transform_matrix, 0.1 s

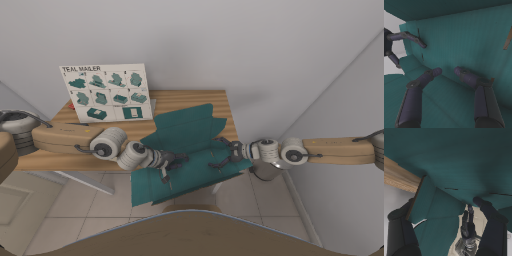R 378 -96 887, 27 79 -55, -96 18 -21, 98, tips 0 -55 146, 0 59 144. L 318 41 898, 23 -58 -78, -30 72 -63, 23, tips 0 20 146, 0 -19 147. Base. Head 0 52. Camera 89 -1 1435, 62 0 -78, 0 -100 0
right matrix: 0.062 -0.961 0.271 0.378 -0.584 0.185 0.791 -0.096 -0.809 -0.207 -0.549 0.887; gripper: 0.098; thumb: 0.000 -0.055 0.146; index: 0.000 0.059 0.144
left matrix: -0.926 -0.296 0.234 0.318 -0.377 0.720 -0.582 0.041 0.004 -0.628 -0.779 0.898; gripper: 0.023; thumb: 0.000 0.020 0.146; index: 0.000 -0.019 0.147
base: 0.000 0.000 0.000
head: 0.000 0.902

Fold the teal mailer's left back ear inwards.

right matrix: 0.099 -0.946 0.309 0.380 -0.609 0.188 0.770 -0.098 -0.787 -0.264 -0.558 0.877; gripper: 0.079; thumb: 0.000 -0.050 0.147; index: 0.000 0.042 0.147
left matrix: -0.914 -0.318 0.253 0.320 -0.406 0.720 -0.563 0.040 -0.003 -0.617 -0.787 0.888; index: 0.000 -0.020 0.146
